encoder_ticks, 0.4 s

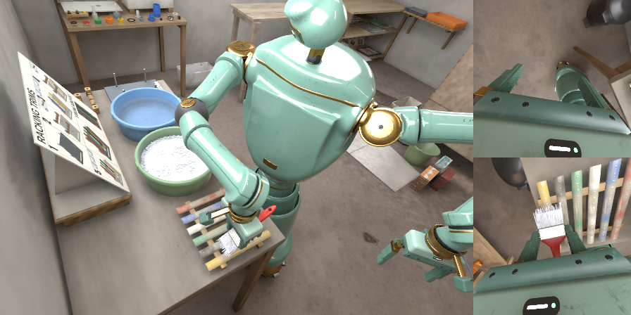R joints 92 -7 -80 66 -140 119 52, 497 91 905, -7 1 -100, -35 -94 1, 50. L joints 42 120 -47 130 124 -76 59, 300 471 935, 1 0 -100, 34 -94 0, 110. Torso joints 255. Base. Camera 815 214 1520, -62 -34 -70, -60 79 15
3091,1971,1140,2805,456,3407,2638,50,2521,3412,1516,3523,3459,1187,2716,110,255,0,0,2048

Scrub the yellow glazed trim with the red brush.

3031,1962,1115,2772,449,3327,2658,40,2521,3411,1516,3522,3459,1187,2715,110,255,0,0,2048
